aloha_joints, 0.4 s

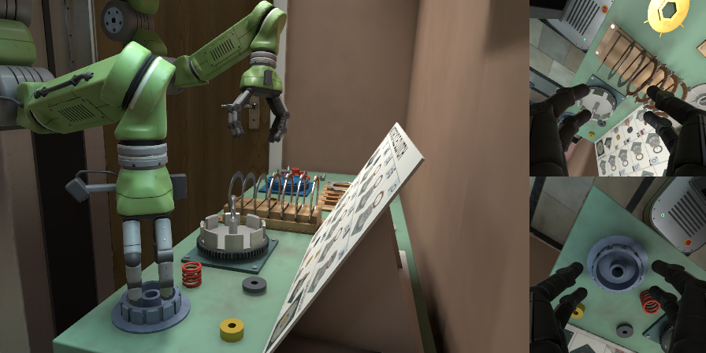R joints 11 -16 29 89 135 126 -7, 406 -260 58, 0 0 -100, -67 74 0, 83, tips 18 -50 147, 18 49 147, -18 49 147, -18 -49 147. L joints 1 -35 63 91 85 -159 -62, 387 142 207, 3 -23 -97, 75 65 -14, 69, tips 18 43 147, 18 -43 147, -18 -43 147, -18 43 146. Torso joints 797. Base. Camera 727 -634 306, -37 90 -23, 92 39 2
[0.011, -0.611, 1.100, 1.593, 1.489, -2.783, -1.075, 0.55, 0.018, 0.043, 0.147, 0.018, -0.043, 0.147, -0.018, -0.043, 0.147, -0.018, 0.043, 0.146, 0.190, -0.285, 0.500, 1.554, 2.361, 2.204, -0.131, 0.66, 0.018, -0.050, 0.147, 0.018, 0.049, 0.147, -0.018, 0.049, 0.147, -0.018, -0.049, 0.147, 0.797, 0.000, 0.000, 0.000]

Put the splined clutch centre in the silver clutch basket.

[0.011, -0.611, 1.099, 1.593, 1.488, -2.783, -1.075, 0.55, 0.018, 0.044, 0.147, 0.018, -0.043, 0.146, -0.018, -0.043, 0.146, -0.018, 0.043, 0.146, 0.190, -0.285, 0.495, 1.554, 2.366, 2.196, -0.126, 0.66, 0.018, -0.049, 0.147, 0.018, 0.050, 0.147, -0.018, 0.050, 0.147, -0.018, -0.050, 0.147, 0.797, 0.000, 0.000, 0.000]
